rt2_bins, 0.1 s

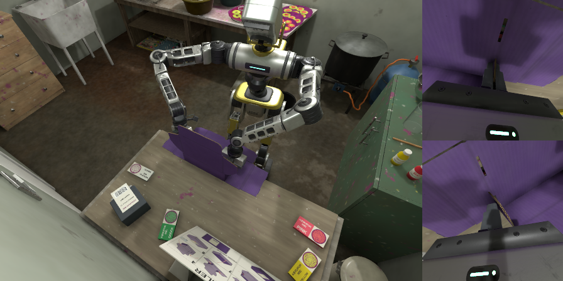R 469 -235 59, 31 26 -91, 29 89 35, 0. L 511 17 35, 29 -5 -95, 15 99 0, 2. Base. Camera 994 172 969, -54 -27 -80, -39 92 -5

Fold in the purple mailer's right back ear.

0 128 140 129 110 128 139 254 128 128 128 128 128 128 255 128 128 128
